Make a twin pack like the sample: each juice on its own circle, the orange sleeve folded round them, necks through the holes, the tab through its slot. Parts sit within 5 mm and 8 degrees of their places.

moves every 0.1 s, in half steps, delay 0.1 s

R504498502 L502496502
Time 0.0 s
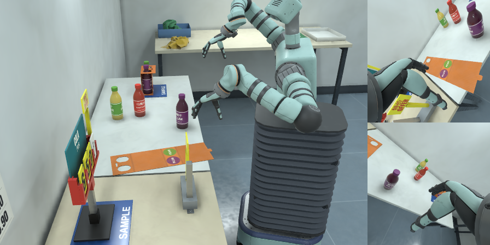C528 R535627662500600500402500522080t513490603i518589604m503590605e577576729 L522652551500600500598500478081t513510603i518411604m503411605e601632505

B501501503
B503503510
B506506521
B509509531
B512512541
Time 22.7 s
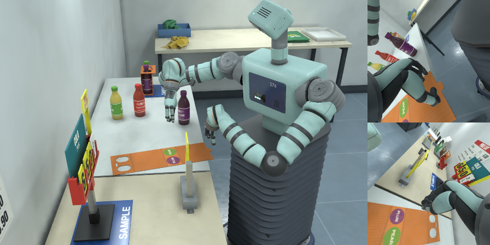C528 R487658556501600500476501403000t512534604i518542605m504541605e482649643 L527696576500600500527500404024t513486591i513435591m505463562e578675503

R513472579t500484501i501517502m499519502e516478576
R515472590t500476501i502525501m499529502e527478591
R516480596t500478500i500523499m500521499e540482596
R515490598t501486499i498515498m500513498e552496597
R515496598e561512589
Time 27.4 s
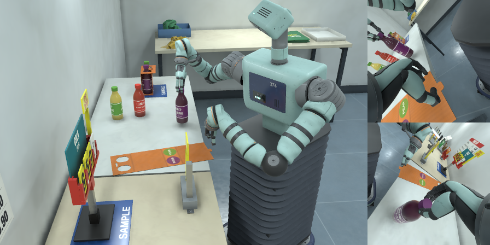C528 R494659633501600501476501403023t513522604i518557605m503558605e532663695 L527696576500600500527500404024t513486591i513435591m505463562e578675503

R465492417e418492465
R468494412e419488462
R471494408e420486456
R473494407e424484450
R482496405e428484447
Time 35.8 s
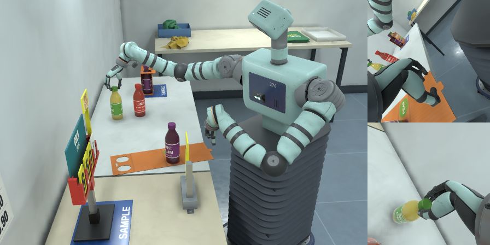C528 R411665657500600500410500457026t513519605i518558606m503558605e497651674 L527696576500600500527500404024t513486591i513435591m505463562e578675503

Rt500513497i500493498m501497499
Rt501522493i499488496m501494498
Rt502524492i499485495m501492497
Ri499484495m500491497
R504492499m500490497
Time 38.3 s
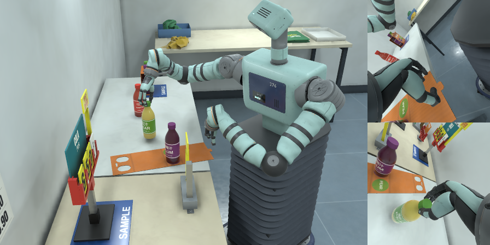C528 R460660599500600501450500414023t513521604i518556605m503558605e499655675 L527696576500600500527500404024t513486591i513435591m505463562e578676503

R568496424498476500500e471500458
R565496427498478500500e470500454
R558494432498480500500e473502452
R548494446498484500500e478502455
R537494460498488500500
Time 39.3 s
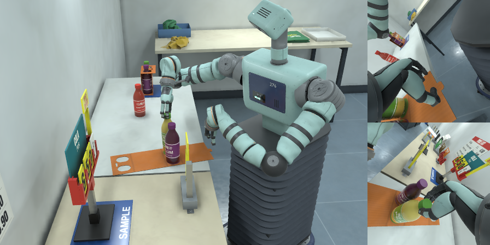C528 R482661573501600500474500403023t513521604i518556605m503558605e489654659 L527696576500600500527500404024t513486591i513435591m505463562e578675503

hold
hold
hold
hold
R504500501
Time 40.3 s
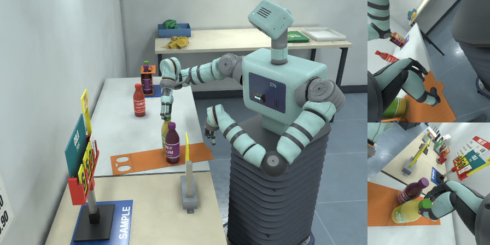C528 R482663573501600500474500403023t513521604i518556605m503558605e489656659 L527696576500600500527500404024t513486591i513435591m505463562e578675503

Rt500506499i500496499m500497499
R504496501t500499500i500501500m500501500
Rt500499500i500501500m500501500
Rt500499500i500502500m500502500
Rt500498500i500502500m500503500
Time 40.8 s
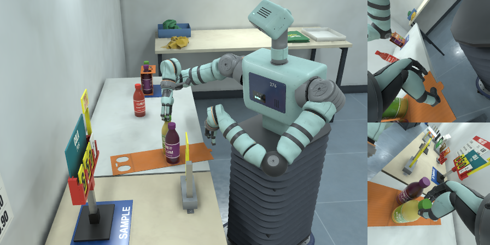C528 R482664573501600500474500403027t513519604i518558605m503559605e490656659 L527696576500600500527500404024t513486591i513435591m505463562e578675503

Rt500495500i500505500m500505500
Rt500496500i500505500m500503500
Rt500498500i499505500
Ri499501500
R504494499t500498500i500502500m500502500
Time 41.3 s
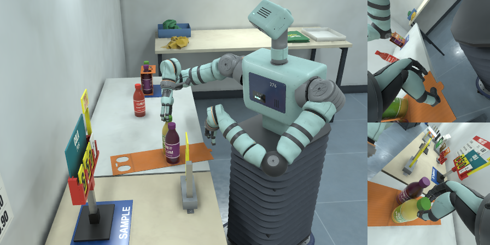C528 R482664573501600500474500403036t513515604i518564605m503563605e490656659 L527696576500600500527500404024t513486591i513435591m505463562e578675503

R504476499t500494500i500505500m500506500
R502458500e485472492
R502454500e485470492
R502460499e487472493
R502474500
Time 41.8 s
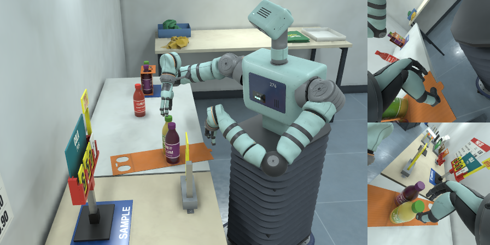C528 R482655573501600500474500403046t513510605i518569605m503569606e487649658 L527696576500600500527500404024t513486591i513435591m505463562e578675503

hold
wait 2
Rt500499500i500501500
Rt500495501i499506501m501491496
Rt500488500i497513500m501478484
Rt500483499i496517499m501471469
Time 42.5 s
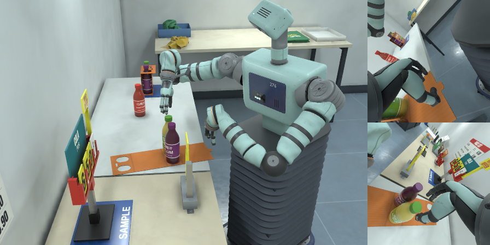C528 R482654573501600500474500403049t513507605i517573606m503564603e486648658 L527696576500600500527500404024t513486591i513435591m505463562e578675503

Rt500485498i496514498m501477466
Rm501488475
Rm501496488
Rm501498494
Rm500500496
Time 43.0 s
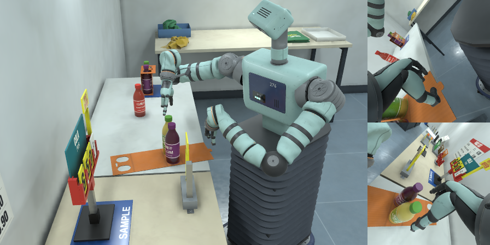C528 R482654573501600500474500403059t513490603i513588604m505536566e486648658 L527696576500600500527500404024t513486591i513435591m505463562e578675503

hold
hold
hold
R475498486500490502500t500503501i500499500
R444500470501482504500t500509499i500493500
R424504459501476504500t500513495i500488494e485526435
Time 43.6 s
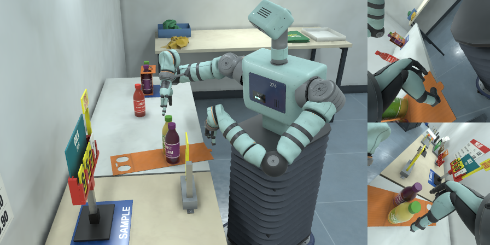C528 R480654572500600500477500403059t513490603i513587604m505536563e486649657 L527696576500600500527500404024t513486591i513435591m505463562e578675503

R413508452499472504500t500514489i500488491e486528422
R409520451499470506500t500512488i500489487e489524419
R412534456500470508500t500511491i500491491e495522420
R423554461501474506500t500502499i500499500e504526427
R436572468499480506500t500506499i501496500m500500498e509530436
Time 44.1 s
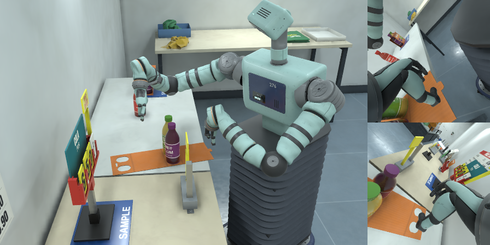C528 R456660560497600500503500400030t513510592i513568593m505536563e483655637 L527696576500600500527500404024t513486591i513435591m505463562e578676503

R447586475499484506500t500501499i500498499m501500500e513534446
R457594481501484504500i500499497e516532452
R461594482501484504500t500501499i500500498m500500501
R465590483501486506500t500501499i500499499
R472572487501490504500
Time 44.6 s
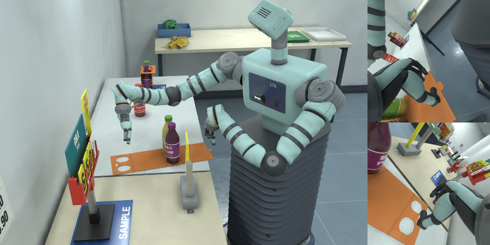C528 R440686553495600498522500402025t513513591i513566592m505536562e486663621 L527696576500600500527500404024t513486591i513435591m505463562e578675503

R482550491499494504500
R491524496499496504500
hold
hold
R504496501
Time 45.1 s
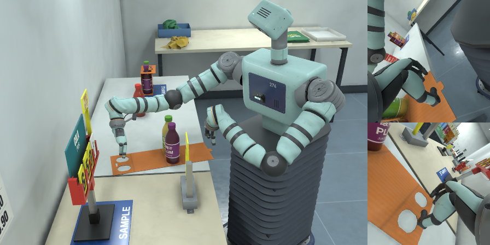C528 R436696551494600498527500404024t513514590i513565592m505537562e487663617 L527696576500600500527500404024t513486591i513435591m505463562e578675503

hold
hold
hold
R504520501 L502522500
R503542503 L502546500
R504542501 L502544500
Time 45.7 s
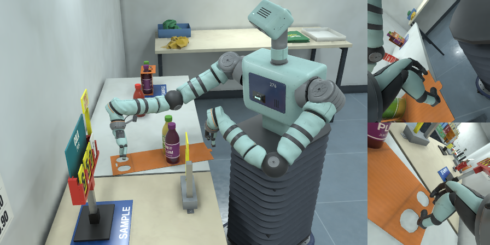C528 R436701551493600498527500404024t513514590i513565592m505537562e488665617 L527701576500600500527500404024t513486591i513435591m505463562e580678504

R504532501t500501500i500497500 L502532500500500500500t500497500i500502500
R502524500t501504500i501495500 L502526500t501495500i501505500
R502518500i501495500 L502522500
R502508500i501495500 Li501505501
Rt500502500i500495500 Li500504501
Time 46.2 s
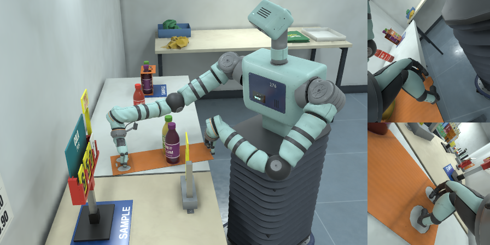C528 R435708551493600498527500404018t514517590i514560591m505537562e489666615 L527709576500600500527500404017t514482591i514440591m505463562e583681506

R504500501t500502500 L502498499t500499500i500505500
Rt500503500i500496501 Lt500498500i500505500
Rt501503500i500501500 Lt500497500i500505500
Rt501504500 Lt500496500i500500499
Rt500501499i500498499m500500499 Lt501496500
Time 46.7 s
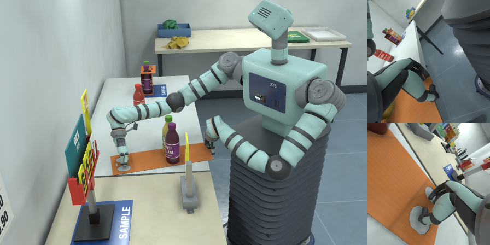C528 R436708551493600498527500404014t514520591i514557591m505537562e489666615 L527709576500600500527500404012t514479591i514445592m505463562e583681506

Rt500504499i501494499m500500497 Lt500500499i500502499
Rt500506498i501491498 Lt500498499i501506499m500500499
Rm500500497 Lt500495498i501509498m500500497
R504498501t501508497m500500497 L502496500t501494498i502509497
R504488501501500504500 L502486499t501493498m500500497
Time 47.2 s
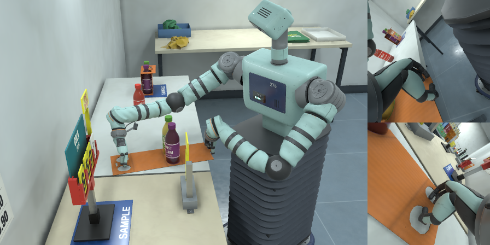C528 R436708551493600498527500404013t514521591i514557591m505537559e489666615 L527708576500600500527500404010t514477590i515447591m505463561e583681506

R504476501500500508500m500500497 L500476498t501497499i501505499m500500497e492492500
R506460501497500514500 L498456500t500497499i500504499e482482498
R510450502494500517500 L494442499m500500498e473470491
R514448503493500519500m500500498 L485430494500500500500e466460489
R516450504495500519500 L475424492e459452492
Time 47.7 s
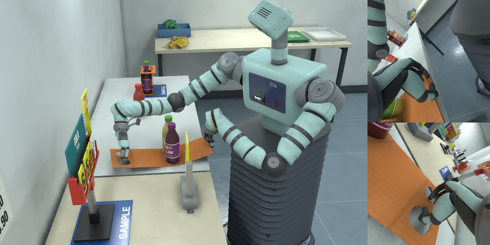C528 R436700552482598495527500404013t514521591i514557592m505537556e490668621 L525699576500600500527500404009t514477591i515447592m505463557e579677505

R519450505495500519500 L466426489e458448496
R521452505495500519500i502491497m500501498 L458430488e459448500
R525454506496500517500 L450436486
R527454507494500517500 L444444484
R529456507493500519500 L439452481i501504498m500500501
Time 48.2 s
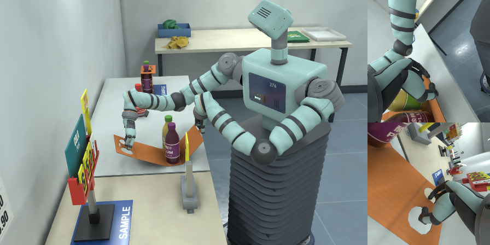C528 R441686553463592490526500403013t514521591i515557592m505538553e491672631 L512679572501600500527500404008t515476590i515447592m505463557e566661504

R531458508495500519500 L437460480
R533460508496500517500e510512517 L439470481t500497499i501505498
R532466506496500516500t500506498i500493497 L449480483t500498500i500503499
R520480503498500510500t500502499i500498499 L471488491t500500501i500500501
Rt500499500i500501500 Lt500502500i500497501
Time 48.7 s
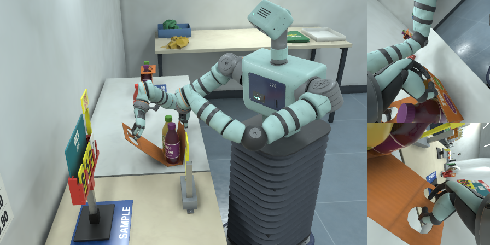C528 R448677555449585487526500403013t514521591i515557592m505538553e494674636 L498672568501600500527500404004t515474590i516451590m505463557e560652509

R504494499t500498500i500502500 Lt500503500i500496501
Rt500497500i500503500 Lt499504500i499495500
Rt499494500i499507500m500499503 Lt499504500i499496500
Rt499494500i499508499m500499506 L502498500t499507501i498492500
Rm500499507 Li498489500m500500502
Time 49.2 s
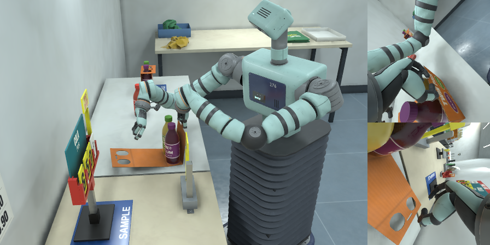C528 R448677555449585486526500403022t513515591i514563592m505537555e494674636 L497672568500600500527500404013t514479590i515444591m505463558e560651509

Lm500500504
Rm500500504 Lt500502500i500496500
Li500501500m500500503
hold
Rm500500501 Li500501500
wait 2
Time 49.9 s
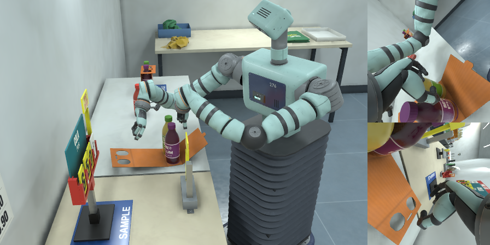C528 R448677555449585486526500403025t513513591i514566591m505536562e494674636 L497672568500600500527500404021t514484590i514437591m505464562e560651509

R493500496502512492500t500497500i499502500 L523502491501492502500t500503500i500497500
R481504493506524485500 L544506482505482503500t499508501i499492501e534522445
R478506488506528483500i499502500 L553510476507478504500t499513508i499487508e544526439
R478506488507530481500 L555510476507478504500t499514512i499484513
R478506490507530481500 L554510480507478504500t499517512i500484511
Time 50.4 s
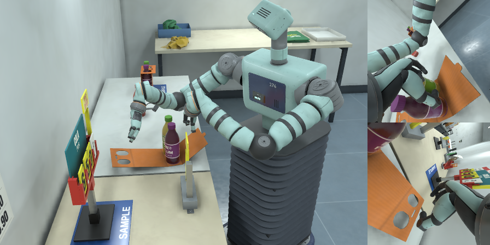C528 R443679553460591500506502400029t513510591i513568591m505536562e491671631 L507675564497600504541505409039t513495598i512424600m505464562e569658497

R477506492506530483500 L552512482507478504500t503515506i501488505
R477506492504530483500 L552510482507478504500t501509501i501494500
R477506492505528481500 L552510480507478504500t500504499
R477506492507528481500 L553510478507478504500
R478506490506530483500 L552510480507478504500
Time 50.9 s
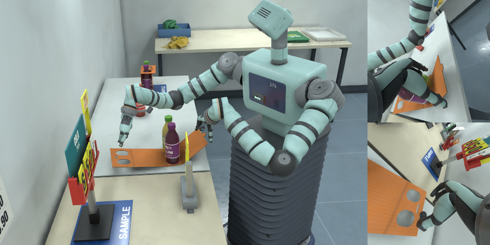C528 R437682552477597512482508402029t513510591i513568591m505536562e488667624 L519678559491599509558513419059t514509604i513413604m505464562e581665489

R480506491506530483500 L552510480506478501500
R479506493506528483500 L552512482506478501500
R477506492506528483500 L547516485507478504500e563540495
R477506492506530483500 L538518487507480504500e561542503
R481508493506530483500 L527522490503488503500
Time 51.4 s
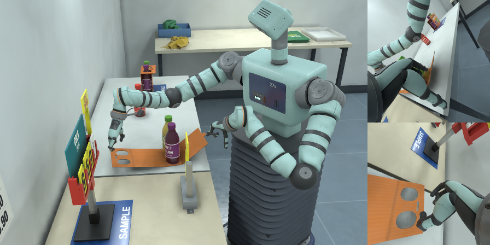C528 R430685549502597523456521413029t513510591i513568591m505536562e485658612 L533683554485598514574521436059t513510603i513413604m505464562e601677485

R483512496504528483500 L518526494503498505500
R483526494506526485500 L509530496
R485540494507524489500 L504528499501500502500
R496548499506518493500 L504528501503500503500
R510548502503512497500 L502524500503500503500
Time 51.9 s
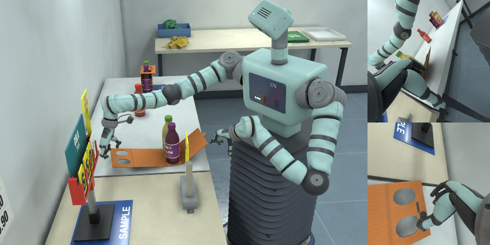C528 R426693548520595525441532426029t513510591i513568591m505536562e485651603 L535690553482597516574524437059t513510603i513413604m505464562e609682486

R525530506 L486504497503500505500
R537506509 L470480495505500505500
R531470510500498500500 L459468490506500508500
R523438508500494500500 L452466486509500513500e478496505
R527420509500490500500 L444470484511500515500
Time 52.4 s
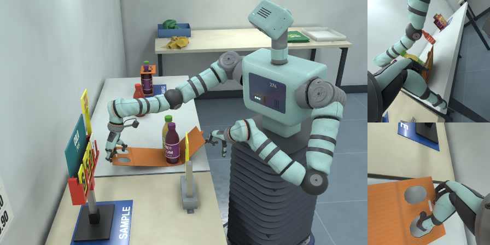C528 R432695549521594526440533427030t513510591i513569591m505536562e487658607 L528688551476595521572531439059t513510603i513413605m505464562e608683487

R532412512498488500500 L438478483511498515500i500498499
R540412514498484500500 L440492485511498513500
R546416515500482500500 L449506488508500510500i500497499
R553420517500480500500 L464510489504500507500
R559424521500478500500 L473508493503500505500i499495498
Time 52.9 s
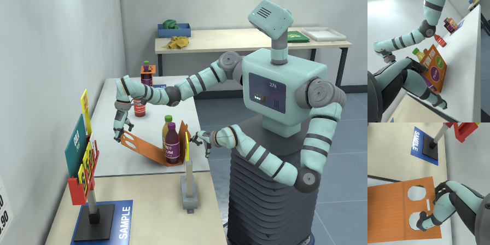C528 R443671553515595527452531418030t513510591i513569591m505536562e484656613 L511686547466589529568545442060t513510603i513412604m505464562e602683490

R567432522498474500500i500499500 L479506495i499496498
R573440522499474498500e480466547 L481506495501498502500
R579448523500472498500e481462551 L488504497
R582456526499470498500
R586466527499468498500
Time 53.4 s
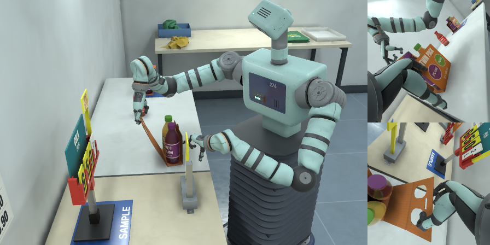C528 R461657559508595529471530409029t513510591i513569591m505536562e481650623 L506688546465588531568547443060t513510603i513412604m505464562e600683492

R588474526499468498500
R583484524499468496500e500496525
R575494520499472496500e502504517
R566502518495480497500e506516518
R558512516492488498500e510528517 Li499496498
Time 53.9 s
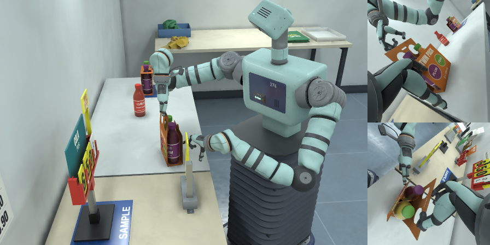C528 R482653566500596528497528404029t513510591i513568591m505536562e480647633 L506688546465588530568547443060t513510603i513412604m505464562e600683492

R550522514494490499500e513536514 L502496500
R545530511495490497500
R537536509494492499500 Li499495498
R527536507496494499500
R516522504498496500500
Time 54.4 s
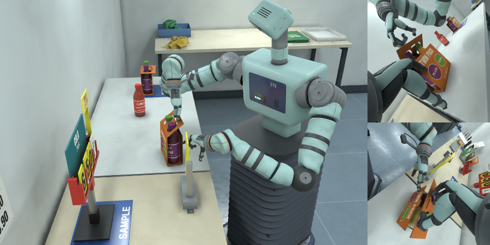C528 R494663569498598522506522403029t513510591i513568591m505536562e485659638 L506688546465588530568547443060t513510603i513411604m505464562e600683492

Li499496498
hold
Li499498499
hold
Ri500501500
Li499498499
hold
Li499499499
hold
R504498501
R508506502
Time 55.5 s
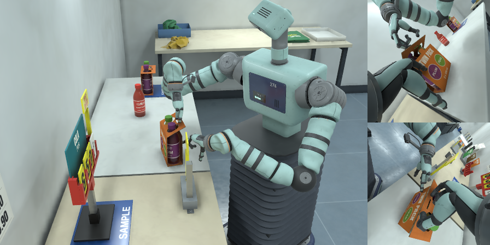C528 R494663569498598521507522403029t513510591i513569591m505536562e485660638 L506688546464588530568547443060t513510603i512411604m505464562e600683492

R510516502 L504496501
R512518503e513528497 Li500497498
R510518502 L504498501
R506518499 Li500496498
R502518500 Li500496498
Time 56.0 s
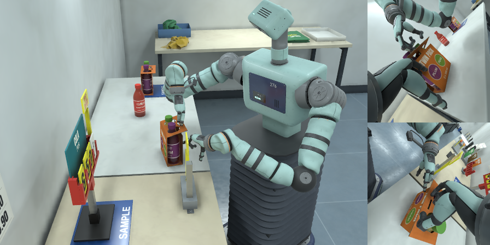C528 R496668570498598521507521403030t513510591i513569591m505536562e488665639 L507688546465588530568547443059t513510603i512412604m505464562e600683492

R500516500i500500501 Li500495498
R500512500 Li500495497
R502506500
Li500496497
R502500500 Li500495497
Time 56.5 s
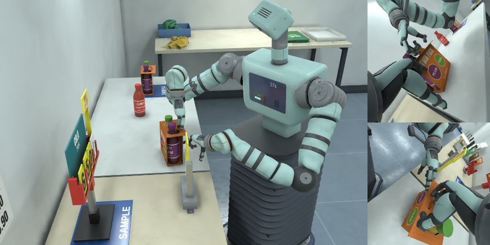C528 R496672569498598521507521403029t513510591i513568591m505536562e490669639 L507688546465588530568547443060t513510603i513411604m505464562e601683492

Li500495497
Li500495497
Li500495497
Ri500501501 Li500495497
L500496502i500495497
Ri500502501 Li500495497
Li500495497
Li499494497
hold
R502486500t500494505i500509507 L518492494
